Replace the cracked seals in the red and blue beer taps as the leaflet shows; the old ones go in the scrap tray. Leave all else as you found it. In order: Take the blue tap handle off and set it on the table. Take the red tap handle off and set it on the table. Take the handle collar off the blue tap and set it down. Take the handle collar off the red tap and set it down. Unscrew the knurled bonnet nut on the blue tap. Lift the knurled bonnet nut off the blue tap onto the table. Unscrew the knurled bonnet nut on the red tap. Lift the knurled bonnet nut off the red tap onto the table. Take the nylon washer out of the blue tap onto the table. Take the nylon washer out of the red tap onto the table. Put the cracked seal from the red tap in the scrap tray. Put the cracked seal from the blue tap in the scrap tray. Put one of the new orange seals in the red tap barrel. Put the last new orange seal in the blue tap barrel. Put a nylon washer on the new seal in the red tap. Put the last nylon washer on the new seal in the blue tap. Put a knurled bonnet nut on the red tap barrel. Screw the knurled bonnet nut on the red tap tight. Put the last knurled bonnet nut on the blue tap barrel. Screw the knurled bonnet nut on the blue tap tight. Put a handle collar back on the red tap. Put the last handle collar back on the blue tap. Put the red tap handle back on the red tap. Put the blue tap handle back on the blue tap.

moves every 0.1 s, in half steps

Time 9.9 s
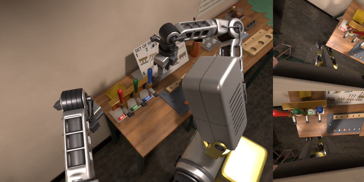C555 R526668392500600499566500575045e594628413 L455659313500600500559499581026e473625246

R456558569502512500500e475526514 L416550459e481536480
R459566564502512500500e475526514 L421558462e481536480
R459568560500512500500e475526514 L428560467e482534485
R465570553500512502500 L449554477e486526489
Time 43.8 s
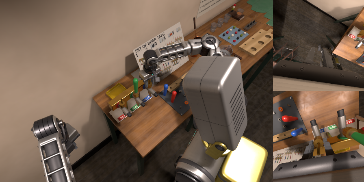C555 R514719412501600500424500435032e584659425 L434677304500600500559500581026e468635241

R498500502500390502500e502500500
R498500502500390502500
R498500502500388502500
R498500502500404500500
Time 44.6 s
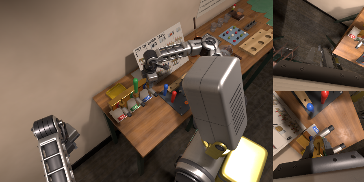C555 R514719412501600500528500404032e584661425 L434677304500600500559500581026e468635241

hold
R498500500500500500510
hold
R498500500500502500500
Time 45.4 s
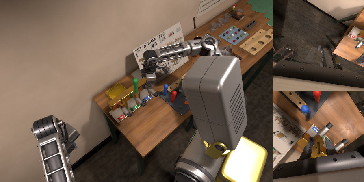C555 R513719412500600500501500400042e584661425 L434677304500600500559500581026e468635241

R500500500500608500500
R500500500500610500500
R502500500500610500500
R502500500500610500500
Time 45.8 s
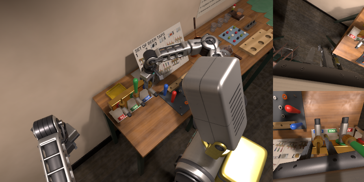C555 R513719412500600500429500430042e584659424 L434677304500600500559500581026e468635241

R500500500500610500500
R500500500500610500500e500488498
R500500500500610500500
R498500500500610500500
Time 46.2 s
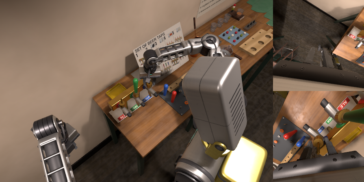C555 R514719412500600500400500494042e584658424 L434677304500600500559500581026e468635241

R500500500500610500500
R500500500500606500500
R500500500500582500500
R500500500500552500500
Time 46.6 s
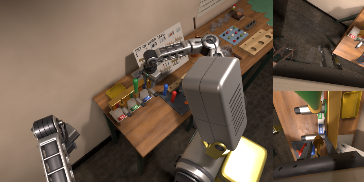C555 R513719412500600500428500570042e584657424 L434677304500600500559500581026e468635241

R500500500500526500500
hold
hold
hold
hold
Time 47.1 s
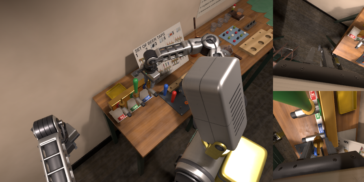C555 R513719412500600500437500577042e584657424 L434677304500600500559500581026e468635241

hold
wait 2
R500502500500500500460
R500502500500500500460
R500500500500500500463
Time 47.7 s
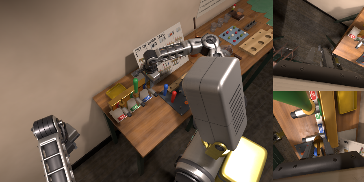C555 R514719412500600500437500577031e584657424 L434677304500600500559500581026e468635241

hold
R500500502500492500500
R500500502500476500500
R500500502500448500500
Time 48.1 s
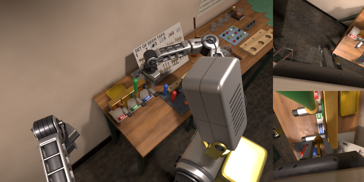C555 R514719412500600500427500569031e584658424 L434677303500600500559500581026e468635241

R500500502500418500500e500498500
R500500502500398500500
R500500502500390500500
R500500502500388500500
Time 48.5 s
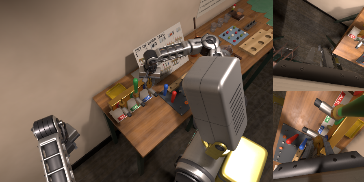C555 R514719412500600500400500501031e584658424 L434677303500600500559500581026e468635241

R500500502500388500500
R500500502500390500500e500500500
R500500502500390500500
R500500502500388500500
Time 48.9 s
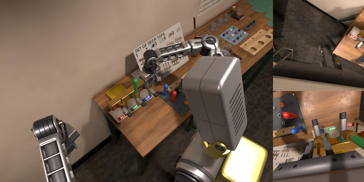C555 R514719412500600500431500428031e584659424 L434677303500600500559500581026e468635241

R498500502500388500500
R498500502500390500500
R498500502500390500500
R498500502500404502500e502500500
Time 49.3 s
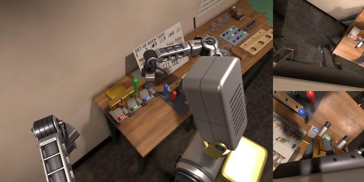C555 R514719412501600500504500400031e584661425 L434677303500600500559500581026e468635241

R498500500500432502500
R498500500500462500500
R498500500500484500500
hold
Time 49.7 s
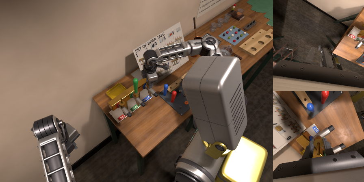C555 R514719412501600500529500404031e584661425 L434677304500600500559500581026e468635241

hold
R498500500500500500510
hold
hold
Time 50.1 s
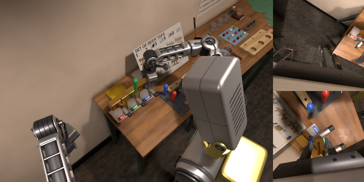C555 R513719412501600500529500404041e584661425 L434677304500600500559500581026e468635241

hold
R500500500500504500500
R500500500500518500500
R500500500500536500500
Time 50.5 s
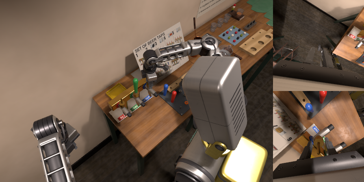C555 R513719412501600500520500402041e584661425 L434677304500600500559500581026e468635241

R500500500500566500500
R500500500500594500500
R500500500500608500500e502490498
R500500500500610500500
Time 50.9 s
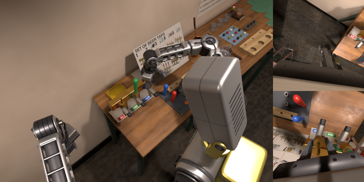C555 R513719412500600500463500407041e584660425 L434677304500600500559500581026e468635241

R500500500500610500500
R500500500500612500500
R502500500500612500500
R500500500500610500500e502488498
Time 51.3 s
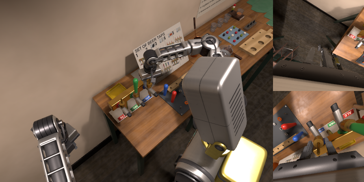C555 R514719412500600500407500464041e584659424 L434677304500600500559500581026e468636241

R500500500500610500500
R500500500500610500500
R500500500500610500500
R500500500500606500500
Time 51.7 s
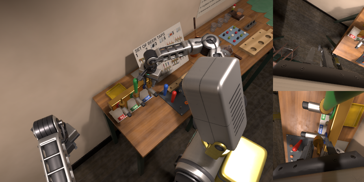C555 R514719412500600500410500543041e585658424 L434677304500600500559500581026e468636241

R500500500500582500500
R500500500500552500500
R500500500500526500500
hold
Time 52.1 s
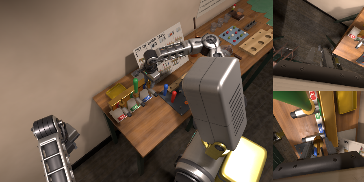C555 R514719412500600500437500578041e585657424 L434677304500600500559500581026e468636241

hold
R500500500500498500460
R500500500500500500460
R500500500500500500469
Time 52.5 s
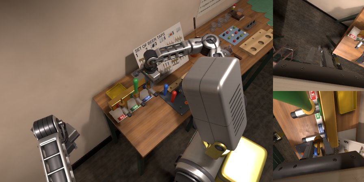C555 R514719412500600500437500578031e585657424 L434677304500600500559500581026e468636241

hold
R500500500500496500500
R500500500500484500500
R500500500500464500500
